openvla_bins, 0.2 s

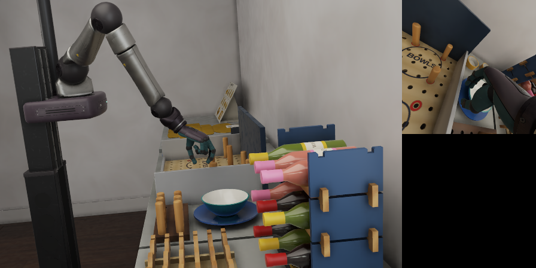R 2 94 1535, 13 97 18, 98 -11 -16, 34, tips 15 22 124, 24 71 125, 6 71 125, -10 40 66, -21 39 60. Base. Camera 556, -8 -98 -19

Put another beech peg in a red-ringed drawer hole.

114 136 95 129 144 129 92 128 128 128 128 128 128 128 128 128 128 128 128 128 128 128 128 128 128
